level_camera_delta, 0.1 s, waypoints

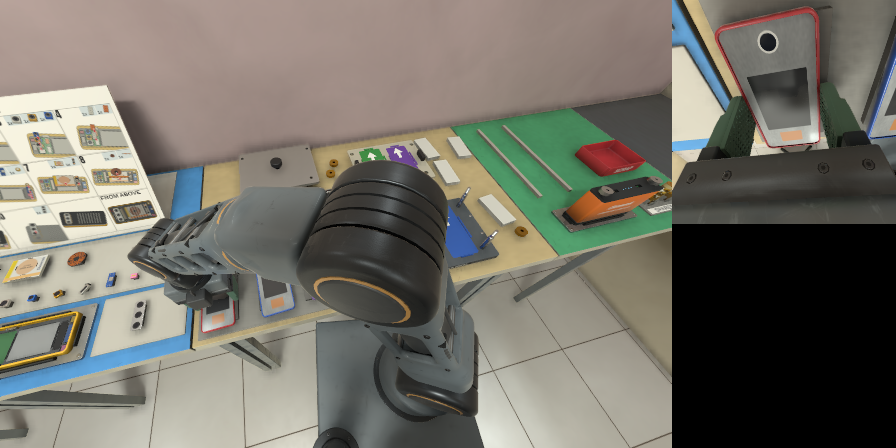R -250 523 193, 0 100 0, 96 0 28, 64. Base. Head -4 54. Camera 548, 0 81 58, 100 0 0

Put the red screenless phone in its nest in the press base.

R503493501500500501494 B500500500
